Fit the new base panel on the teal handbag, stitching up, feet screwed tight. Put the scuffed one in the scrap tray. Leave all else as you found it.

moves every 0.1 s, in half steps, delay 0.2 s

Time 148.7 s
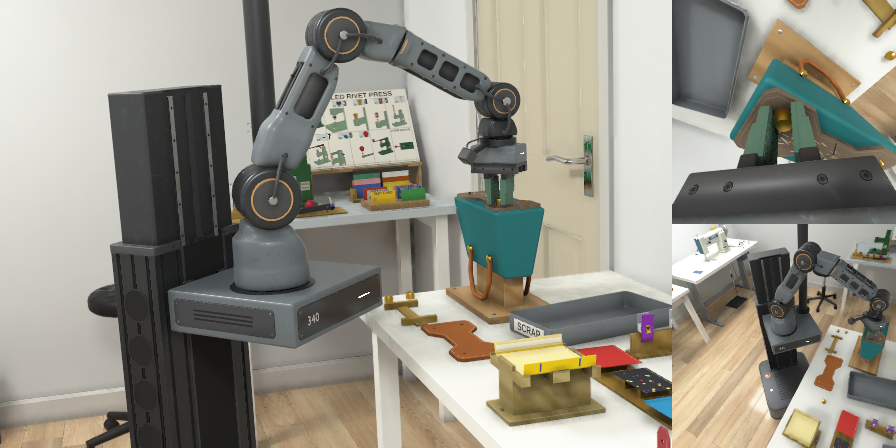C510 R574583712499600501406499535018e499498691

R500500498498382498500
R500500498498382498500
R500500498498380498500
R500500498498380498500
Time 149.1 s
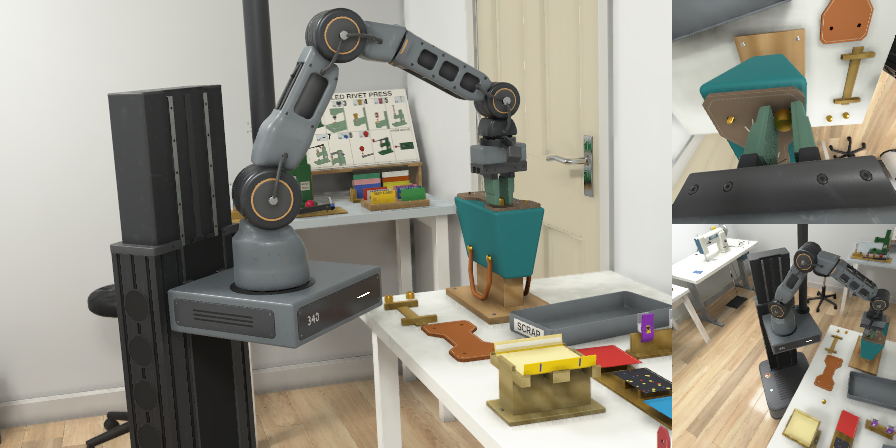C510 R574583712499600500409500459018e499498691

R500500498498386500500
R500500498498400500500
R500500498498424500500
R500500500498458500500
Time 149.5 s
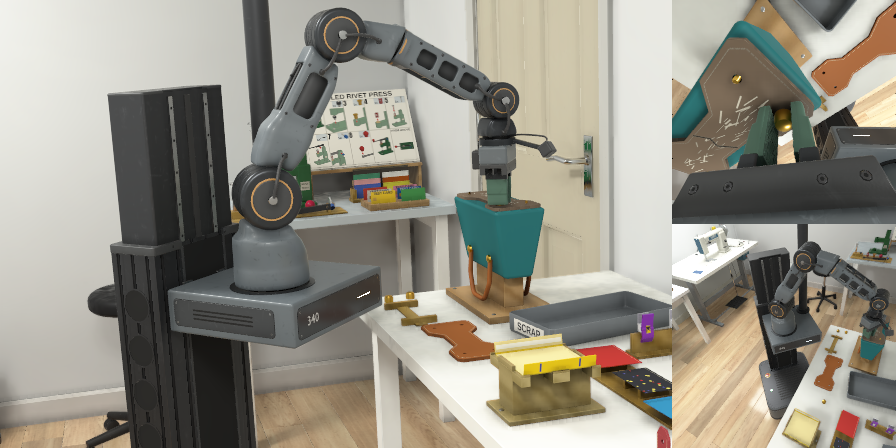C510 R574583712500600500474500403018e499498691

R500500500498484500500
hold
hold
R500500500498504500510
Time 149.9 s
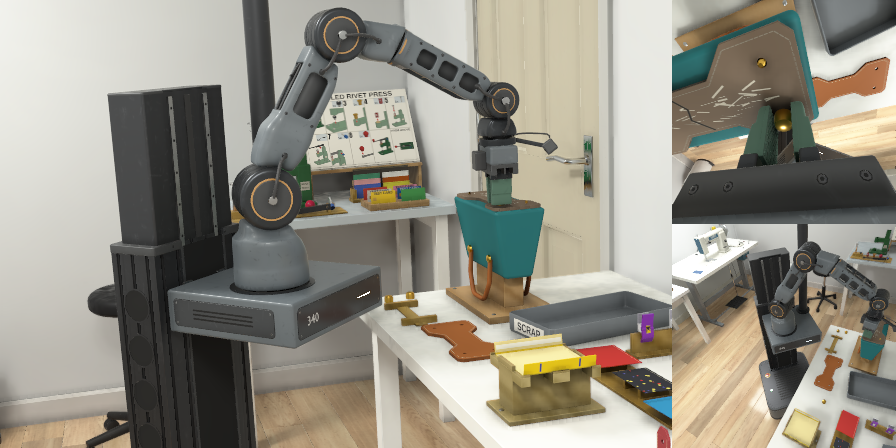C510 R574583712500600501511501401018e499498691

R500500498498508500507
R500500498498508500500
R500500498498512500500
R500500500500534500500
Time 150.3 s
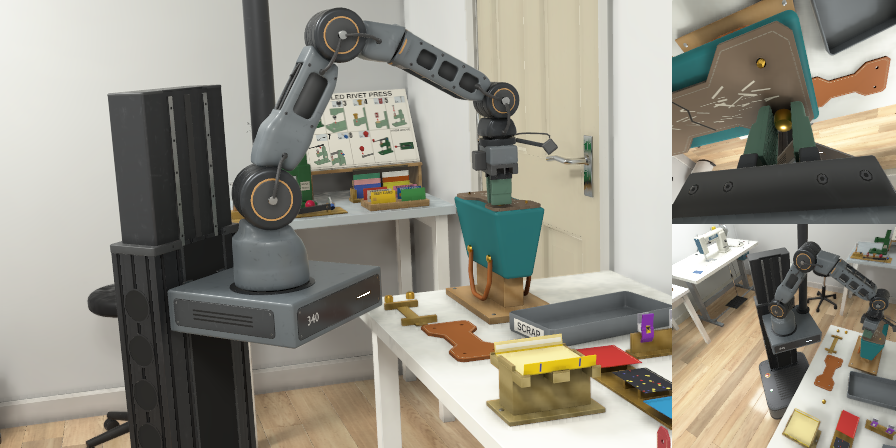C510 R574583712500600500507500400020e499498691

R500500502500560500500
R500500500500588500500
R500498500500608498500
R500498500502618498500
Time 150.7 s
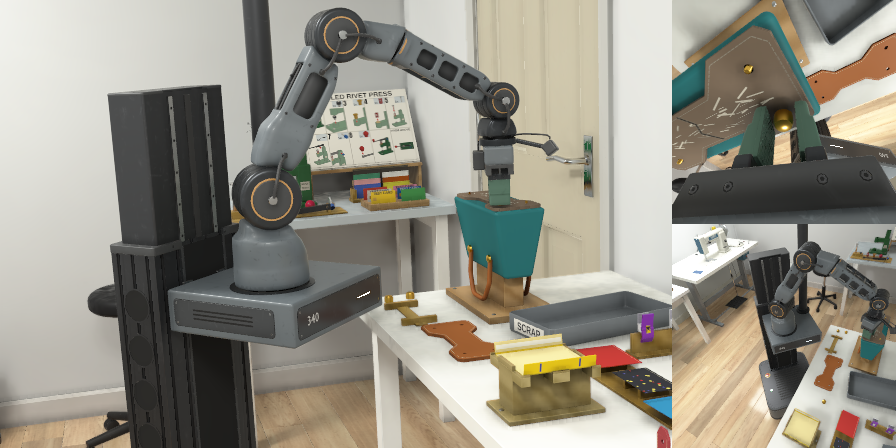C510 R574583712500600500482500402025e499498691

R500500500502620500500
R500502498502620500500
R500500500500620500500
R500498500500618500500
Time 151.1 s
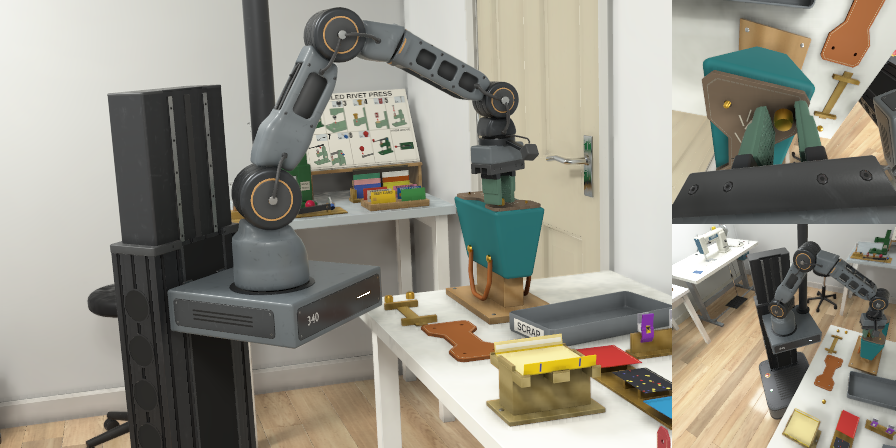C510 R574583712500600500415500448025e499498691

R500500500502618500500
R500500500502618500500
R500500500502620500500
R500500500502618500500
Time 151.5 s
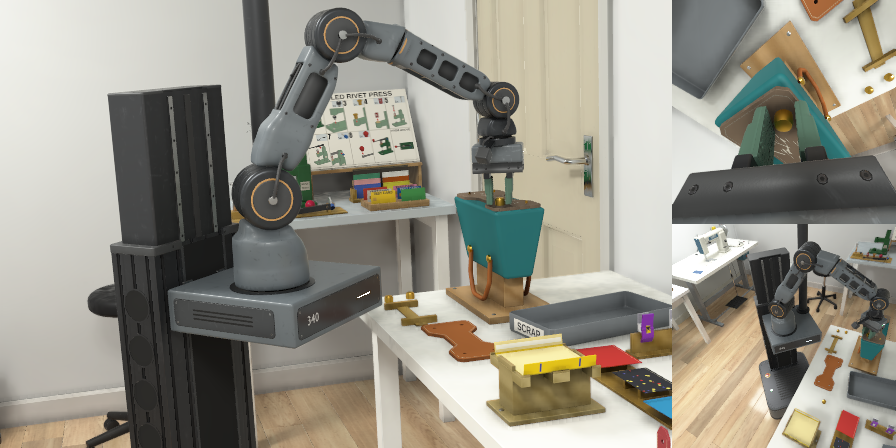C510 R574583712500600500411500545025e499498691

R500500498500618500500
R500500498500618500500
R500500500502620498500
R500500500502620498500
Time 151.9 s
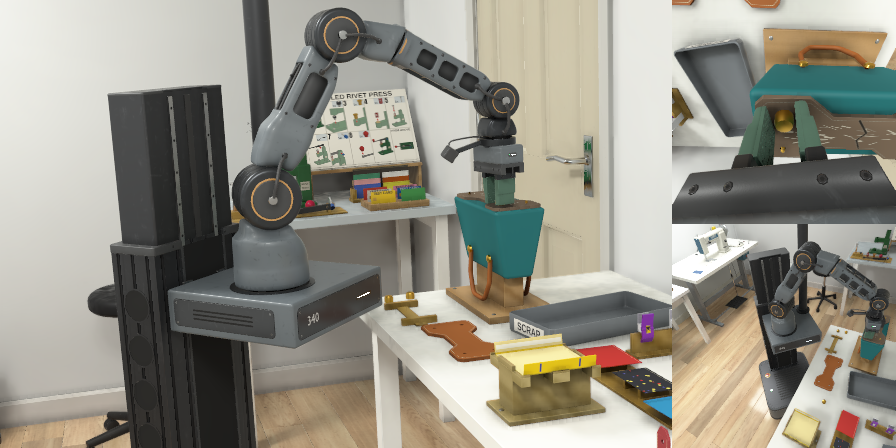C510 R574583711500600500479500598025e499498691

R500500500502618500500
R500500500502618500500
R500500500502620500500
R498498500502620500500
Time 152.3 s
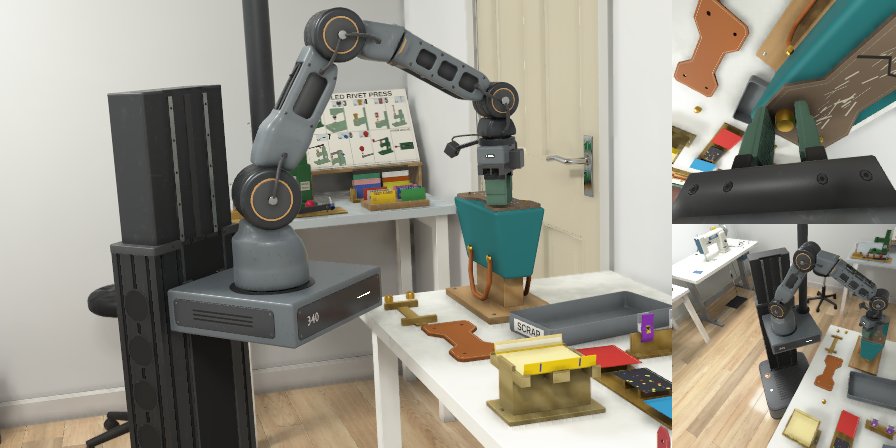C510 R574583712500600500554500584025e499498691

R500500500500620500500
R500500500500618500500
R500500500502618500500
R500500500502620498500
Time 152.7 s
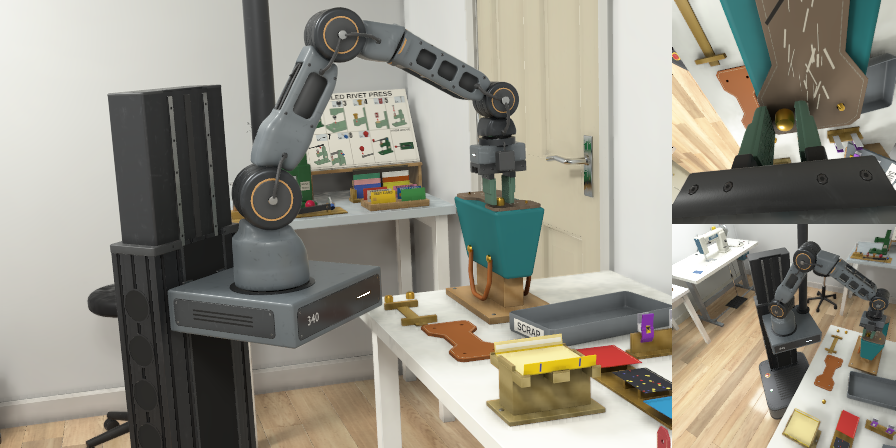C510 R574583712500600500600500499025e499498691

R500500500502616500500
R500500500502598500500
R500500500500576500500
R500500500500544500500
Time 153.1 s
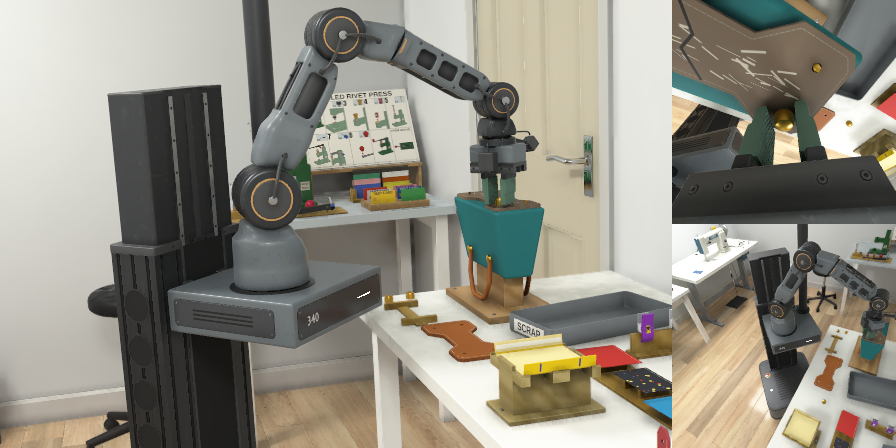C510 R574583712500600500571500430025e499498691

hold
hold
hold
R500500500500496500475
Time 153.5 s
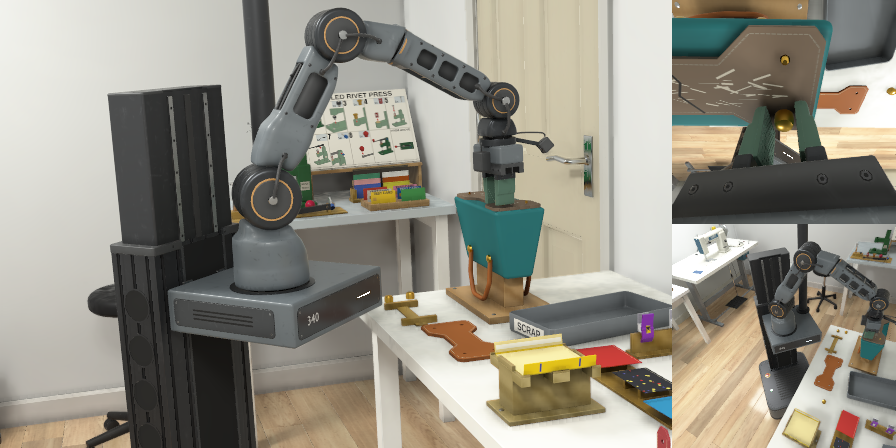C510 R574583712500600500541500409025e499498691

R500500500500494500500
R500500500500494500500
R500500500500488500500
R500500498500466500500
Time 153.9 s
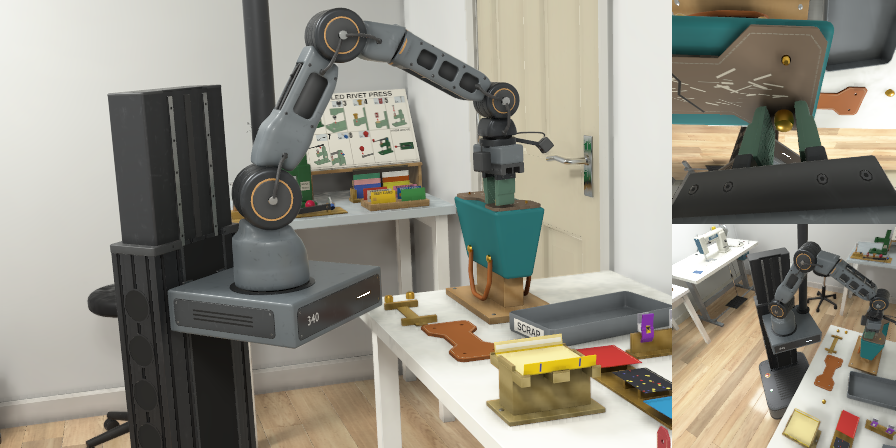C510 R574583712500600500543500410025e499498691

R498500500498438500500
R498500500498412500500
R498498500498392500500
R498498500498382500500
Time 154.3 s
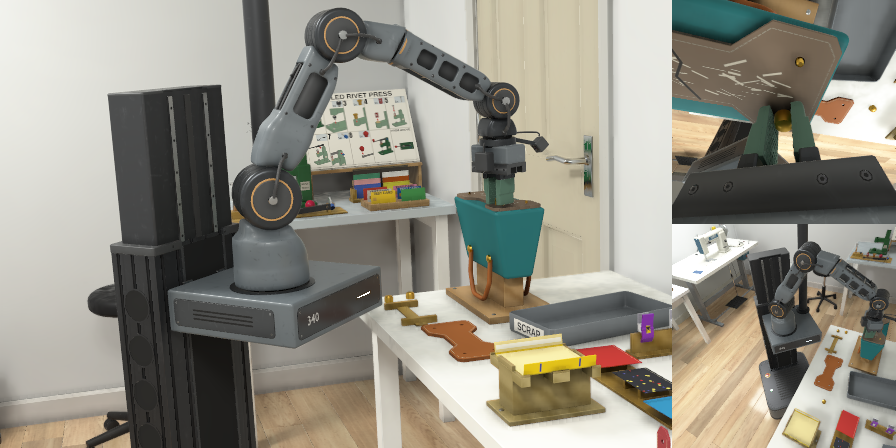C510 R574583712500600500565500424017e499498691

R498498498498380500500
R498498498498382500500
R498498498498382500500
R498498500498380500500
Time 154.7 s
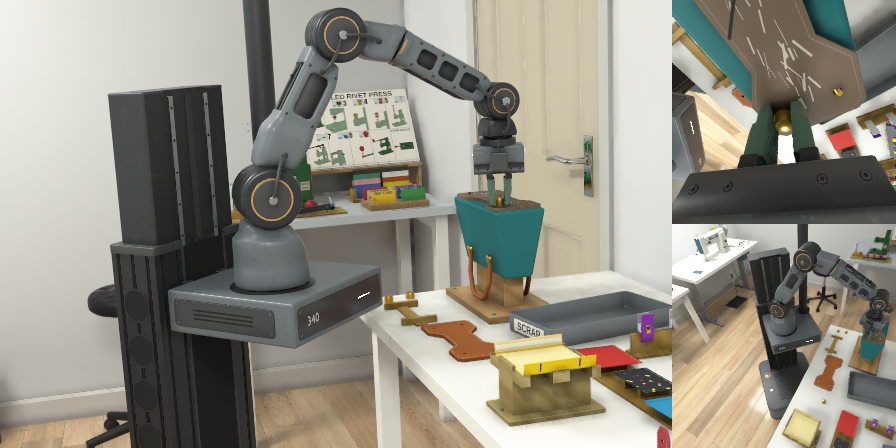C510 R574583712500600501600500510017e499498691

R498498500498380500500
R498498500498382500500
R498498498498382500500
R498498498498382500500
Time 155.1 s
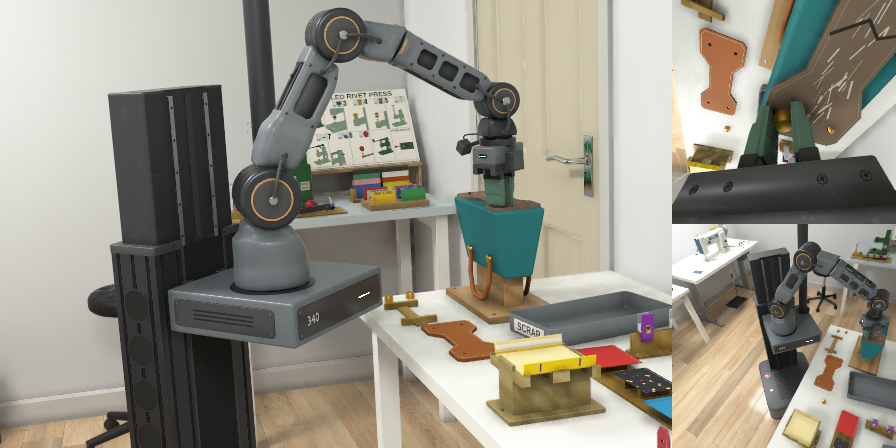C510 R574583712500600501563499577017e499498691

R498498498496380500500
R498498498496380498500
R498498498496380498500
R498498498496382500500
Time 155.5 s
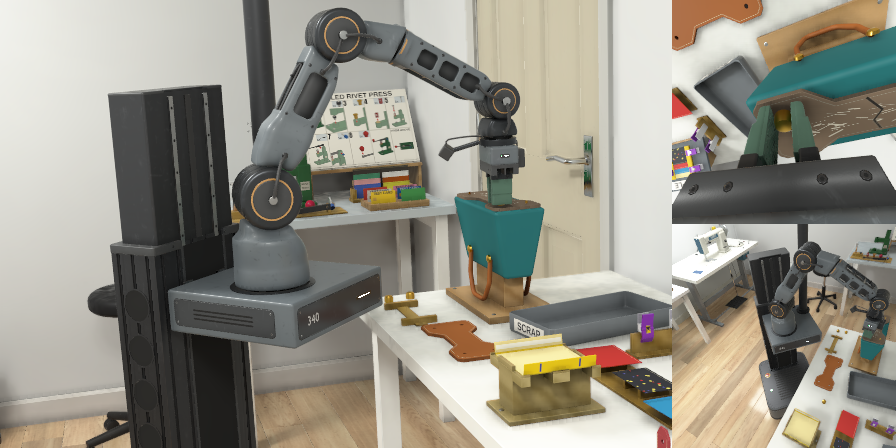C510 R574583712500600501469499595017e499498691

R498498498496382500500
R498498498496380498500
R498498498496380498500
R498498498498382498500
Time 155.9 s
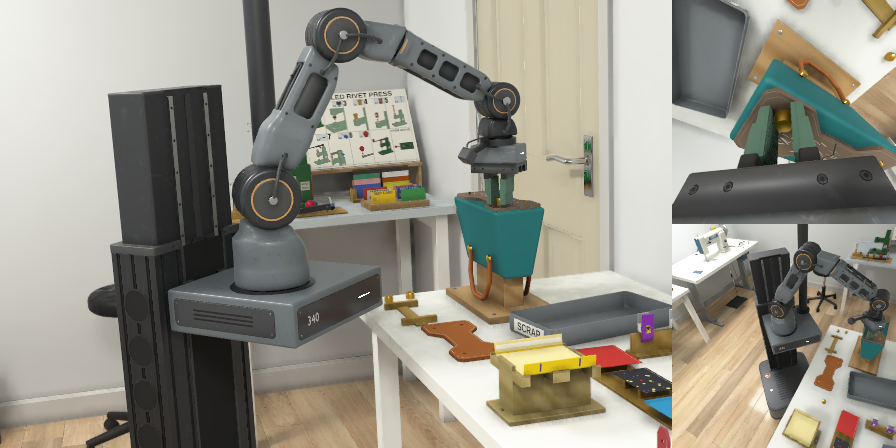C510 R574583712499600501406499535017e499498691

R498498498498382498500
R498498498498382498500
R498498498498380498500
R500498498498380498500
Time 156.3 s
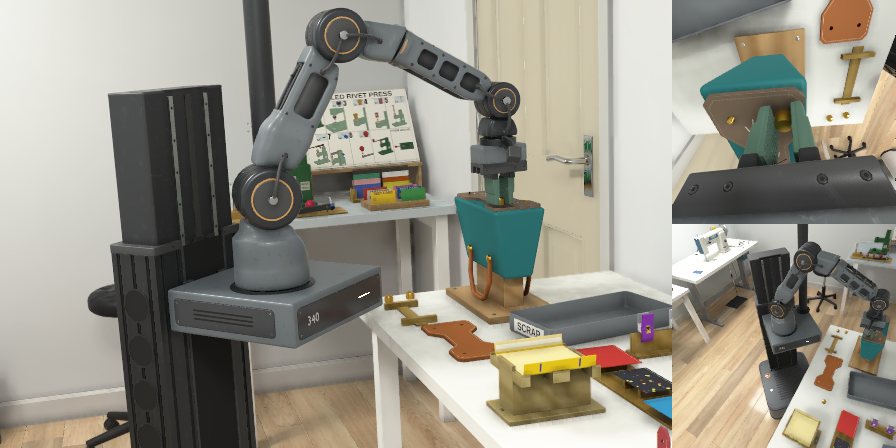C510 R574583712500600500414500449017e499498691

R500498498498384500500
R500498498498400500500
R500498498498424500500
R500498498498458500500
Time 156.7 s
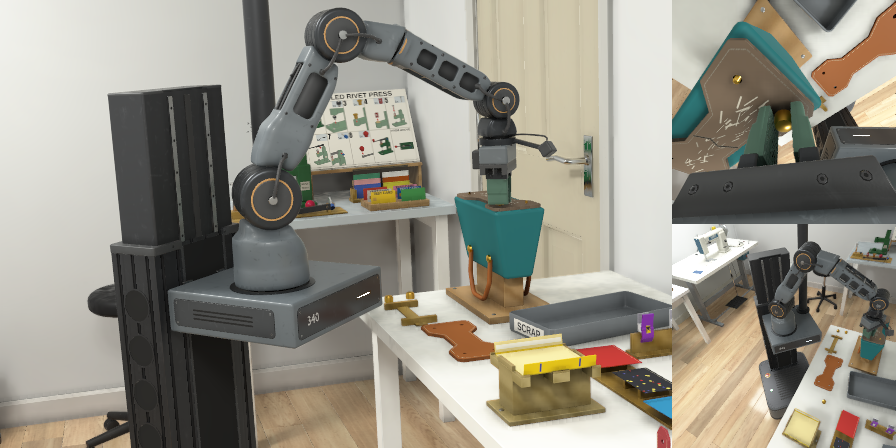C510 R574583712500600500474500403017e499498691

R500498498498486500500
hold
hold
R498498500498504500510
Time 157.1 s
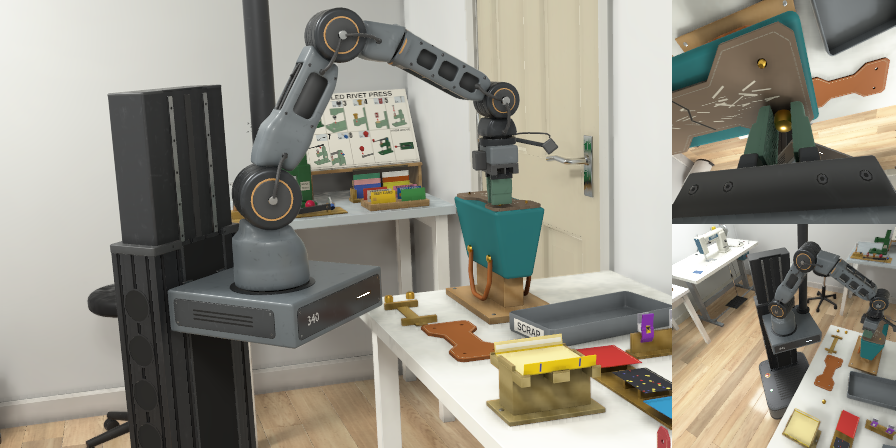C510 R574583712500600501510501401017e499498691

R498498500498506500507
R498498498498506500500
R500498498498512500500
R500500500500534500500
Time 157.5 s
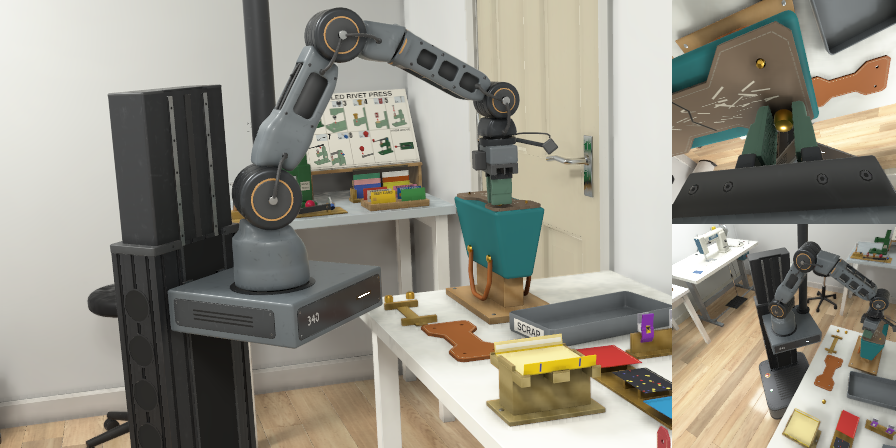C510 R574582712500600500508500400024e499498691

R500502500500560500500
R500500500500588498500
R500500500500610498500
R500500500502618500500
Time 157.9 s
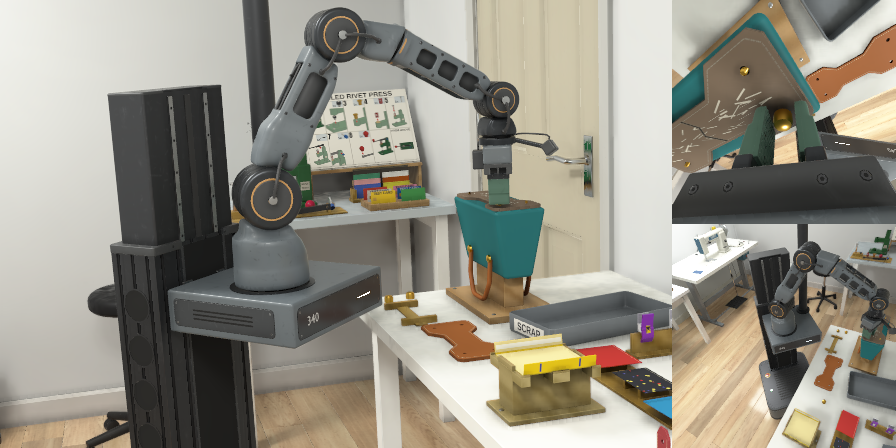C510 R574582711500600500465500406024e499498691

R500500500502618500500
R500500500502618500500
R500500500502620500500
R500500500502620500500
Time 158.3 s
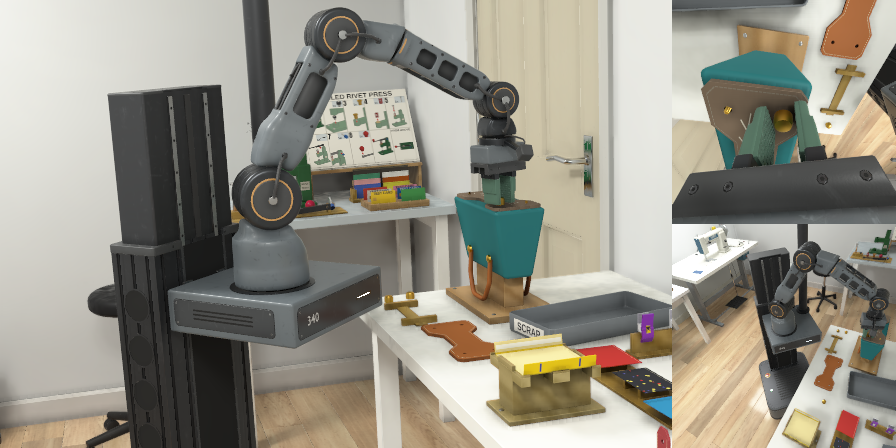C510 R574582712500600500409500458024e499498691

R500500500500618500500
R500500500500618500500
R500500500502618500500
R500500500502620500500
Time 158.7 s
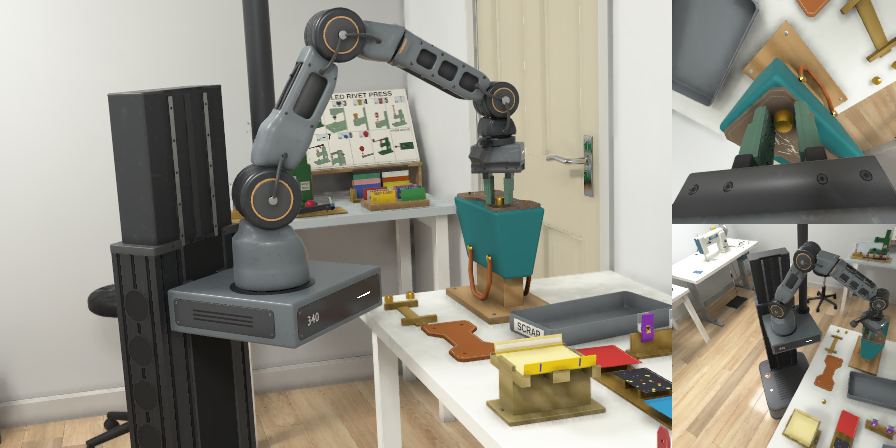C510 R574583712500600500416500554024e499498691

R500498500502620500500
R500498500500618500500
R500500498500618500500
R500500500502620498500
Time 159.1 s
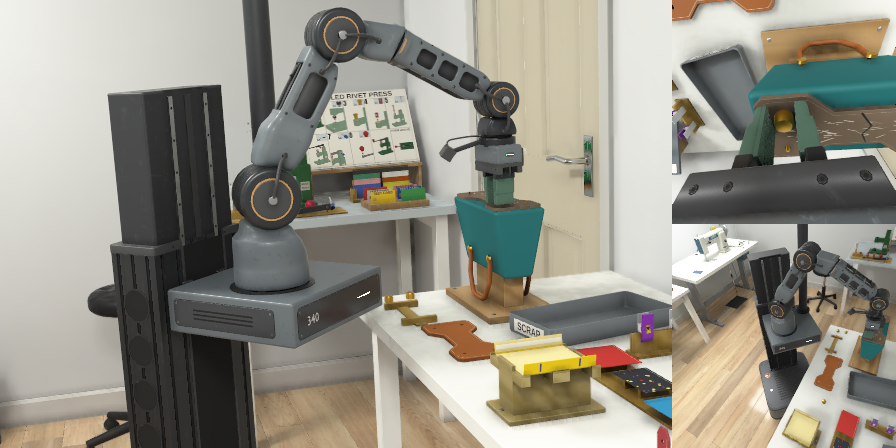C510 R574582712500600500490500599024e499498691

R500500500502620498500
R500500500502620500500
R500500500502618500500
R500500500500618500500
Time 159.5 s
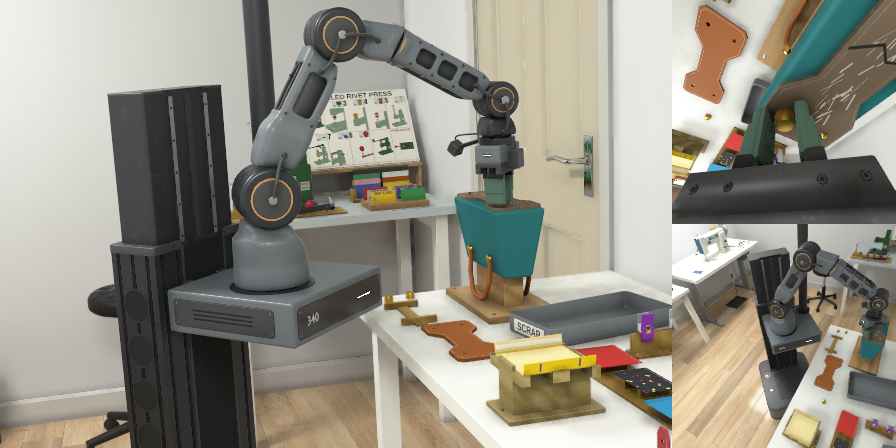C510 R574582712500600500571500570024e499498691

R498500500500618500500
R500500500502620500500
R500500500502620498500
R500500498502618498500
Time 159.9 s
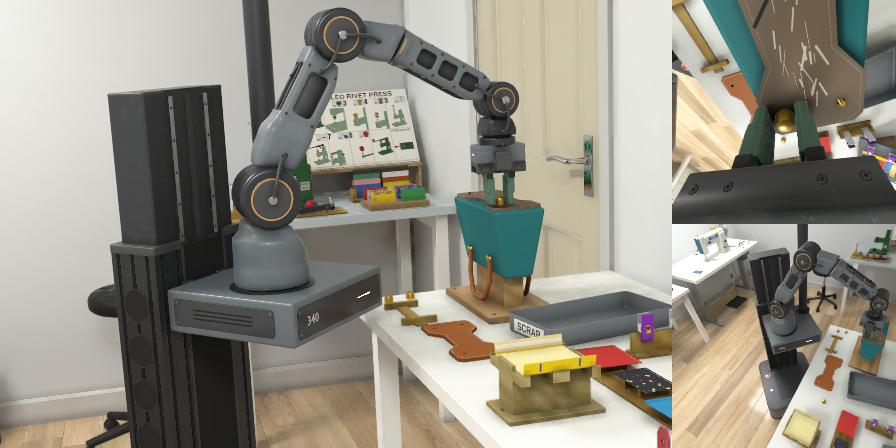C510 R574583712500600500600500500024e499498691

R500500500502616500500
R500500500502600500500
R500500500500576500500
R500498500500542500500
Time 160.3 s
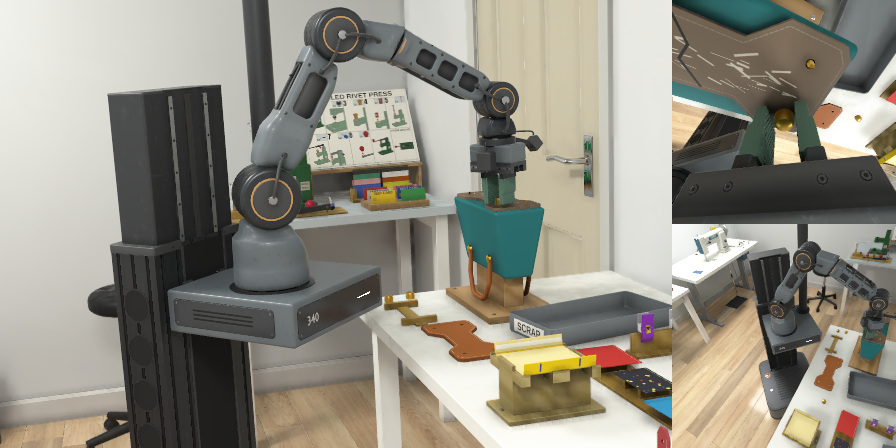C510 R574583712500600500558500418024e499498691

R500500500500514500500
hold
R500500500500500500500
R500500500500500500476
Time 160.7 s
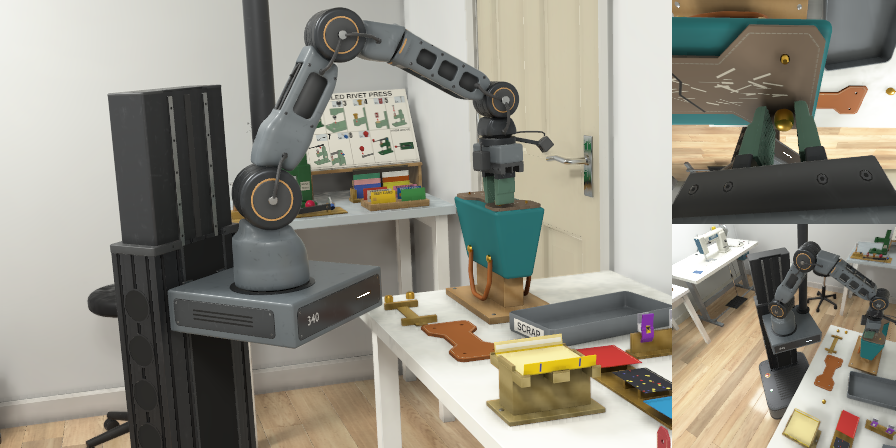C510 R574582712500600500541500409024e499498691

R500500500500496500500
R500500498500494500500
R500500498500494500500
R500500500500488500500
R500500500500466500500
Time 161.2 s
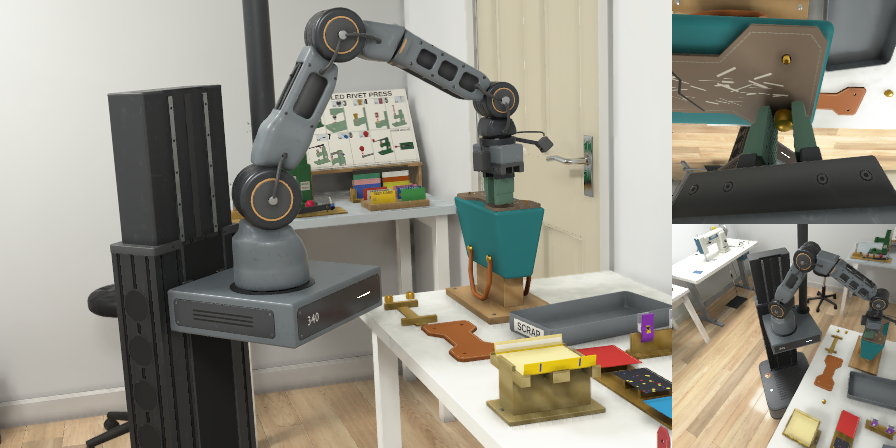C510 R574583712500600500544500410018e499498691

R500500500500440500500
R500500500498412500500
R500500500498390500500
R500500500498382500500
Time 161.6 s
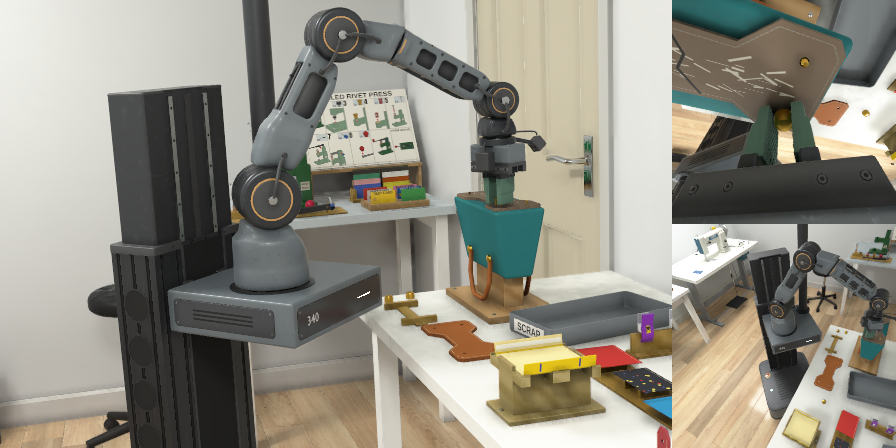C510 R574583712500600500578500437018e499498691

R500500500498382500500
R498500500498380500500
R498500500498380500500
R498500500496382500500
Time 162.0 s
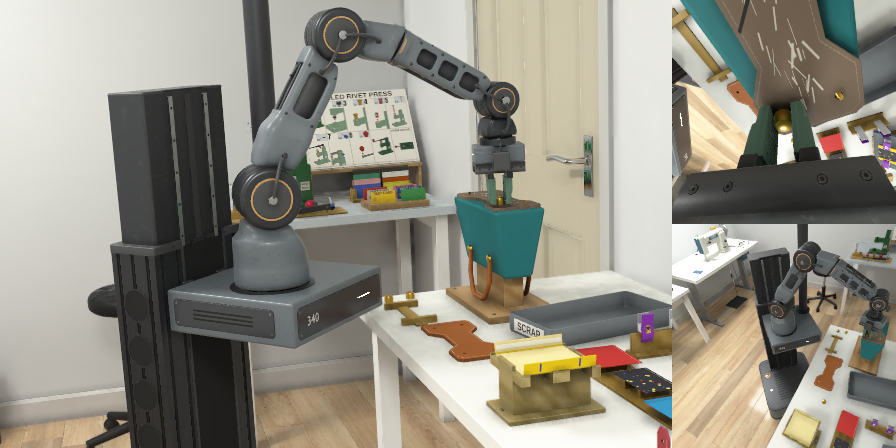C510 R574582712500600501600500509018e499498691

R498500500496382500500
R498500500498380500500
R498500500498380502500
R498500498496380500500
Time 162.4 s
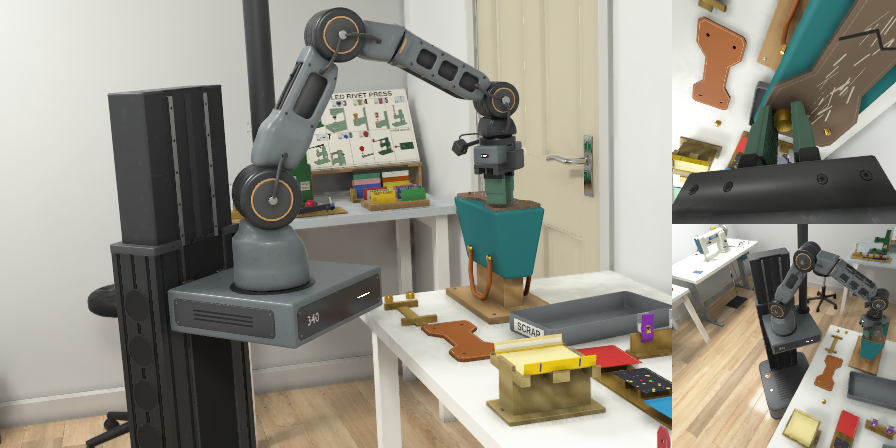C510 R574582712501600501545499589018e499498691

R498500498496382500500
R498500498496380500500
R498498498496380500500
R498498498496382500500
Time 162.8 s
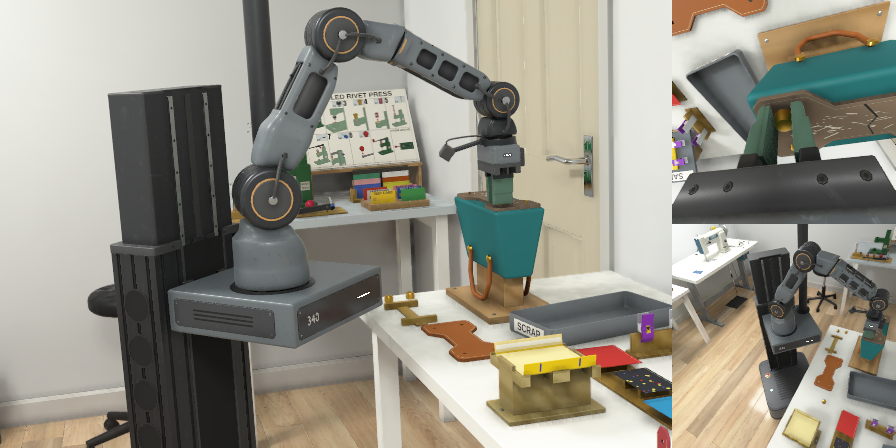C510 R574582712500600501469499595018e499498691

R498498498496382498500
R498498498496382498500
R498498498496380498500
R498498498498380498500
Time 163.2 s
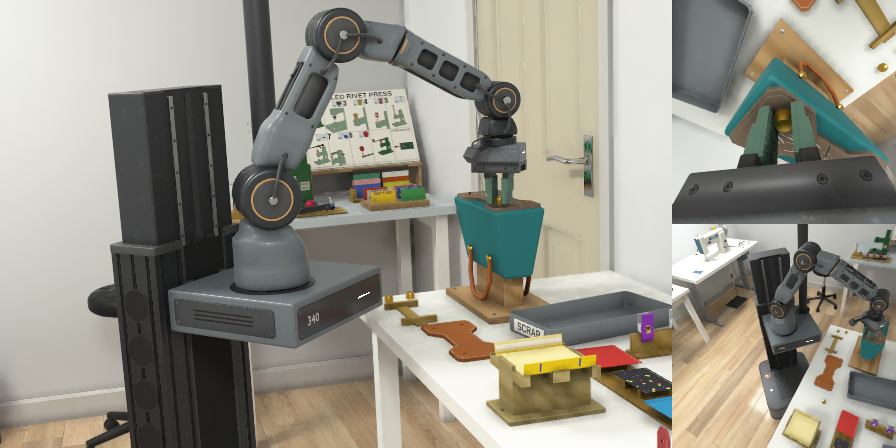C510 R574582712499600501406499535018e499498691

R498498498498382498500
R500498498498382498500
R500498498498380498500
R500498498498380498500
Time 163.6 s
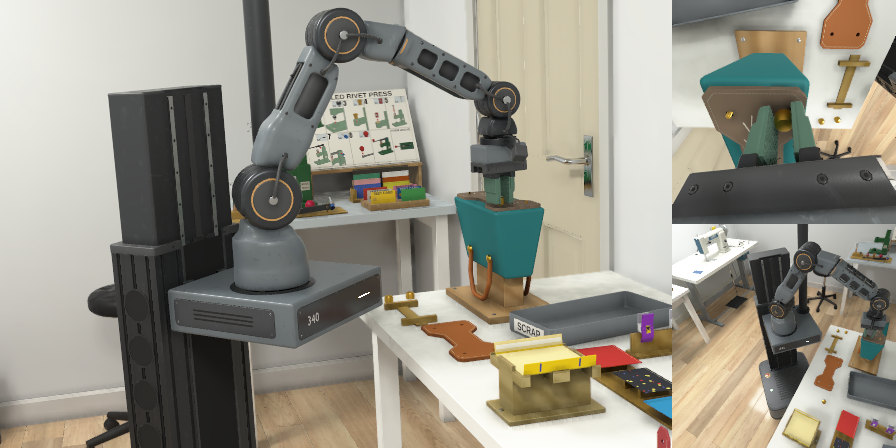C510 R574582712499600500420500440018e499498691

R500498498500384498500
R500498498500402500500
R500498498498424500500
R500498500498456498500
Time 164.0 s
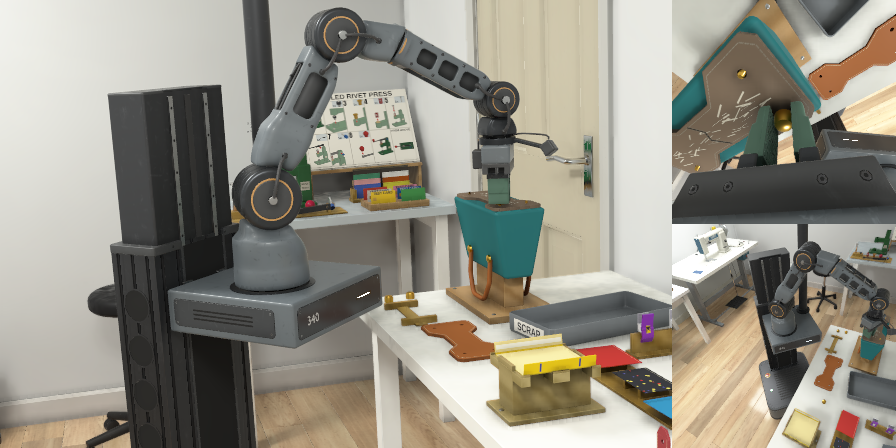C510 R574582712500600500491500400018e499498691

hold
R500498500500498500500
hold
hold
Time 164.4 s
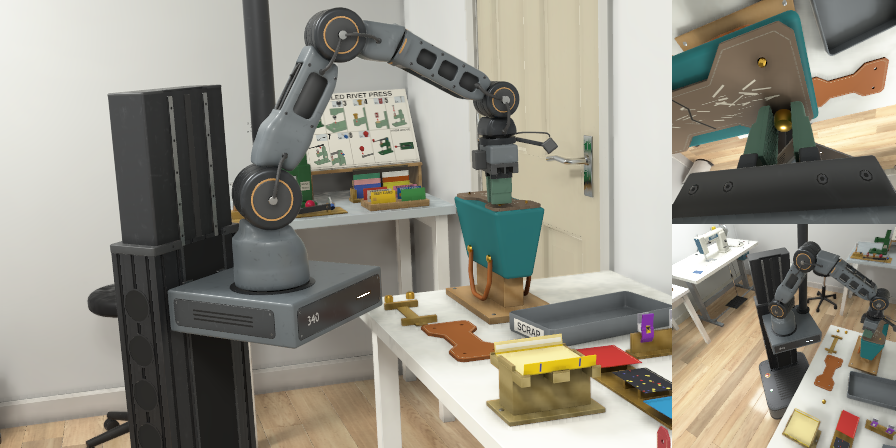C510 R574582712500600500510500401018e499498691

hold
hold
hold
R500496500
hold
hold
R500500500
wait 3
R500498500500502500510
R500496500500506500507
R500496500500508500500
R500496500500512500500
R500500500500534500500
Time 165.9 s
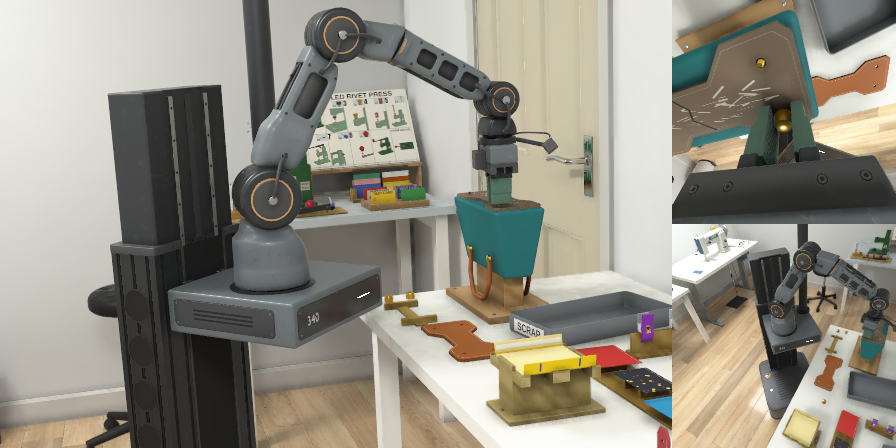C510 R574582712500600500507500400026e499498691

R500500500500562500500
R498500500500588500500
R500500500500608500500
R500500500500616500500
